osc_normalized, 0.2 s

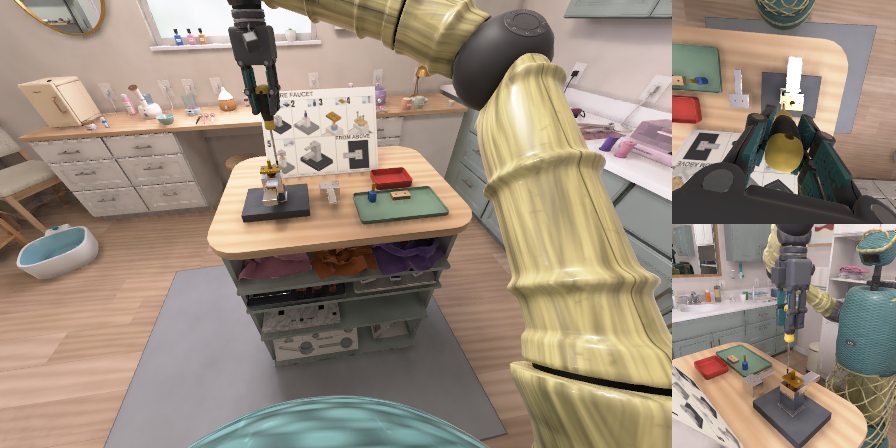R 772 114 304, 0 1 -100, 12 99 0, 31. Base. Camera 133 -35 463, 76 -2 -65, -4 -100 -2

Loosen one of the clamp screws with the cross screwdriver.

[-0.003, 0.007, 0.006, -0.013, 0.004, -0.551, 1.00, 0.000, 0.000, 0.000]
